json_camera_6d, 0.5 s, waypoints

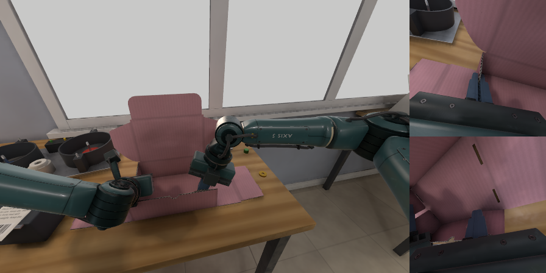R -13 164 439, -33 85 42, 94 32 9, 0. L -208 135 474, -21 8 98, 97 -12 22, 2. Base. Head -12 30. Camera 1201, 0 -87 -50
{"right": {"position": [-0.013, 0.164, 0.439], "rotation": [0.053, -0.422, 0.905, 0.943, 0.321, 0.094], "gripper": 0.000}, "left": {"position": [-0.208, 0.135, 0.474], "rotation": [-0.137, -0.989, 0.047, 0.969, -0.124, 0.216], "gripper": 0.002}, "base": [0.000, 0.000, 0.000], "head": [-0.207, 0.524]}

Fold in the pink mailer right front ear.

{"right": {"position": [0.017, 0.094, 0.437], "rotation": [0.055, -0.430, 0.901, 0.942, 0.321, 0.095], "gripper": 0.000}, "left": {"position": [-0.209, 0.148, 0.483], "rotation": [-0.137, -0.989, 0.061, 0.969, -0.121, 0.215], "gripper": 0.000}, "base": [0.000, 0.000, 0.000], "head": [-0.207, 0.524]}
